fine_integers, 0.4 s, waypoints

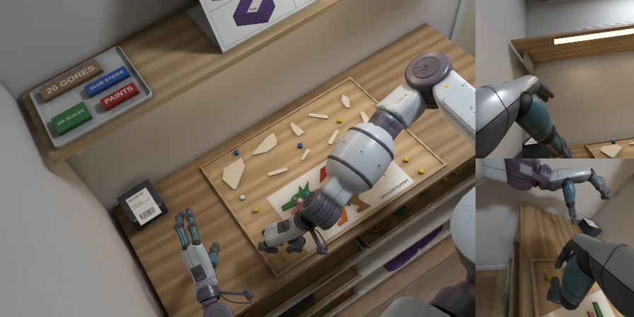R 503 117 40, 0 1 -100, 71 70 1, 10, tips 24 36 133, 26 80 135, 8 54 93. L 661 268 170, 74 -54 -40, -52 -9 -85, 119, tips 22 14 152, 30 -130 154, 6 -130 154. Base. Camera 26 432 1402, 50 -27 -83, -65 -74 -16
50255,11716,4048,-12074,-29003,-95,1010,2369,3633,13332,2608,7963,13542,847,5403,9259,66054,26811,17034,-14888,18908,-15165,11900,2154,1359,15193,2991,-12964,15358,581,-13016,15447,0,0,0

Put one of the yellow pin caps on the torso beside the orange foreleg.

49944,11978,1138,-12100,-29002,-97,804,2369,3833,13332,2608,7763,13541,847,5409,9277,66060,26830,17038,-14885,18907,-15168,11900,2154,1359,15193,2990,-12958,15360,581,-13010,15448,-2,0,1
